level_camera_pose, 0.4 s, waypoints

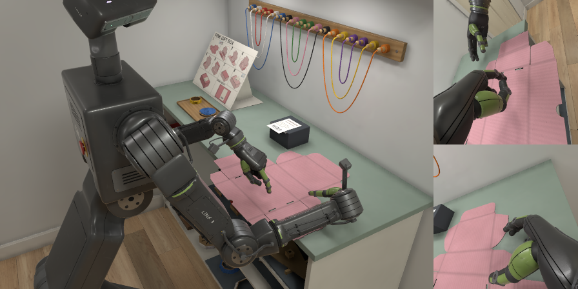R 321 737 938, -44 49 75, 90 29 34, 83, tips 15 -2 124, 24 95 125, 7 96 125, -10 40 66, -21 39 60. L 104 749 1016, 5 100 8, -86 1 50, 0, tips 33 -78 94, 29 -109 121, 5 -40 64, -10 -37 59, -22 -37 55. Base. Camera 1614, -1 51 86, 100 2 0
R580684484456549575590529534083t500500500i500500500m500500500r500500500l500500500 L526687504505600508414501550000t500500500i500500500m500500500r500500500l500500500 B500500500

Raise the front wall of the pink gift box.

R584684487461524589590532531088t500498500i500502500m500502500r500499500l499500500 L527687501506600508416501555000t500500501
